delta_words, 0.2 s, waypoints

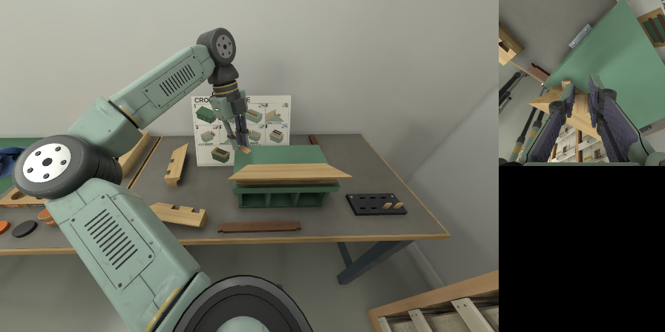R -32 316 436, 18 98 -13, 70 -3 71, 19. Base. Camera 1351, 0 69 72, 100 0 0

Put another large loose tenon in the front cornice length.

R left 22 down 25 near 10 tipnear 1 close 19 B500500500
